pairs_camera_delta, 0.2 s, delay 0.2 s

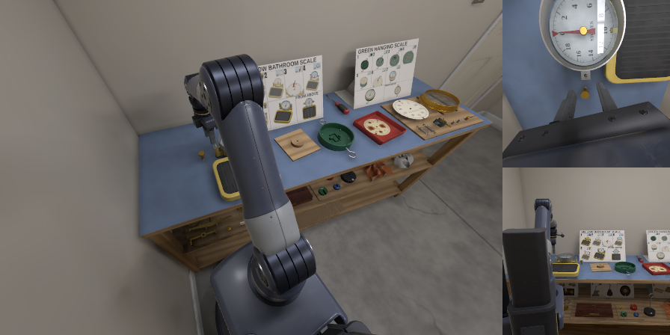R -169 -124 796, 1 62 78, 55 65 -52, 41. Base. Camera 675, 0 -61 -79

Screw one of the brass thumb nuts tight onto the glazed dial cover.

position x=-39 y=+25 z=+13 rotation rx=-0.5 ry=-27.7 rz=-35.3 grip=-2 | base forward=+0 left=+0 turn_left=+0.0
